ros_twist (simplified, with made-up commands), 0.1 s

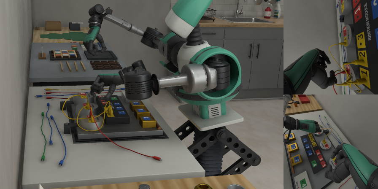R 395 -372 264, -40 15 -90, 76 61 -24, 11, tips 17 28 107, 17 66 108, 6 43 74, -10 40 66, -21 39 60. L 455 -94 136, 62 44 -65, -66 73 -14, 13, tips 18 -27 107, 17 -66 108, 6 -44 74, -10 -41 66, -22 -39 60. Base. Camera 705 1623 680, -24 -93 -29, -97 24 4

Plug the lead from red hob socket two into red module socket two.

right_twist: {linear: {x: 0.000, y: 0.000, z: 0.000}, angular: {x: 0.00, y: 0.00, z: 0.00}}
right_gripper: {position: 0.011}
right_thumb: {thumb_x: 0.000, thumb_y: 0.000, thumb_z: 0.000}
right_index: {index_x: 0.000, index_y: 0.000, index_z: 0.000}
right_middle: {middle_x: 0.000, middle_y: 0.000, middle_z: 0.000}
right_ring: {ring_x: 0.000, ring_y: 0.000, ring_z: 0.000}
right_little: {little_x: 0.000, little_y: 0.000, little_z: 0.000}
left_twist: {linear: {x: -0.064, y: 0.124, z: 0.131}, angular: {x: -0.30, y: 0.61, z: -0.97}}
left_gripper: {position: 0.012}
left_thumb: {thumb_x: -0.010, thumb_y: -0.010, thumb_z: 0.000}
left_index: {index_x: 0.000, index_y: 0.000, index_z: 0.000}
left_middle: {middle_x: 0.000, middle_y: 0.000, middle_z: 0.000}
left_ring: {ring_x: 0.000, ring_y: 0.000, ring_z: 0.000}
left_little: {little_x: 0.000, little_y: 0.000, little_z: 0.000}
cmd_vel: {linear: {x: 0.000, y: 0.000}, angular: {z: 0.00}}
